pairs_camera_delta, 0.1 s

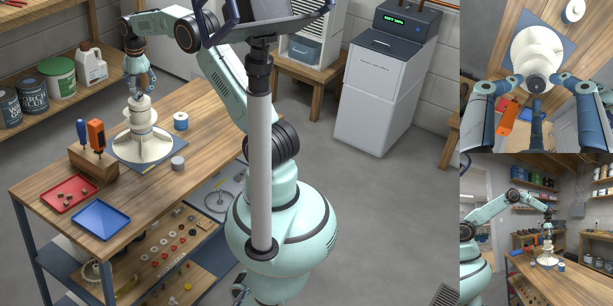R -324 -219 1874, -4 78 63, 79 41 -46, 50, tips 0 -33 147, 29 16 147, -28 17 146. Base. Camera 2045, 3 -78 -63

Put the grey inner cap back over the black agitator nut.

position x=+9 y=-13 z=-19 grip=+15 thumb thumb_x=+0 thumb_y=-9 thumb_z=+0 index index_x=+7 index_y=+5 index_z=+0 middle middle_x=-8 middle_y=+4 middle_z=+1 | base forward=+0 left=+0 turn_left=+0.0
